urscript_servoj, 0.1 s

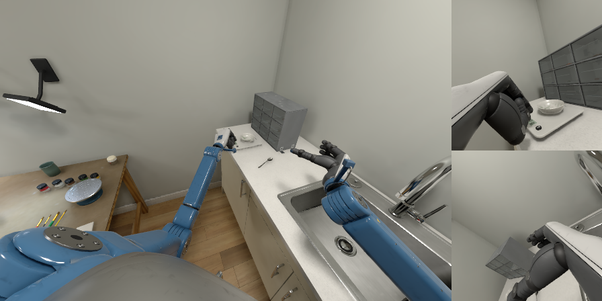R joints 35 35 -47 129 -15 -66 147, 754 -59 277, 70 72 -7, 71 -70 -4, 136, tips 21 -15 175, 30 148 177, 6 149 178, -18 150 173, -40 147 146. L joints 23 10 6 89 10 -28 22, 965 371 78, 77 -19 -61, -63 -39 -67, 0, tips 29 -63 114, 24 -68 177, 9 -62 106, -14 -57 94, -31 -55 84. Torso joints 424. Camera 137 38 643, 72 35 -59, 43 -90 0
servoj([0.6127, 0.6170, -0.8246, 2.2581, -0.2545, -1.1519, 2.5643]) # right
rq_move(0) # right
set_thumb([0.021, -0.015, 0.175]) # right
set_index([0.030, 0.148, 0.177]) # right
set_middle([0.006, 0.149, 0.178]) # right
set_ring([-0.018, 0.150, 0.173]) # right
set_little([-0.040, 0.147, 0.146]) # right
servoj([0.4019, 0.1738, 0.0990, 1.5589, 0.1791, -0.4850, 0.3885]) # left
rq_move(255) # left
set_thumb([0.029, -0.063, 0.114]) # left
set_index([0.024, -0.068, 0.177]) # left
set_middle([0.009, -0.062, 0.106]) # left
set_ring([-0.014, -0.057, 0.094]) # left
set_little([-0.031, -0.055, 0.084]) # left
set_torso([0.424])

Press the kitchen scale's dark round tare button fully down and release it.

servoj([0.6122, 0.6180, -0.8242, 2.2598, -0.2544, -1.1516, 2.5643]) # right
servoj([0.4125, 0.1636, 0.0788, 1.5092, 0.1547, -0.4754, 0.3712]) # left
set_thumb([0.030, -0.063, 0.114]) # left
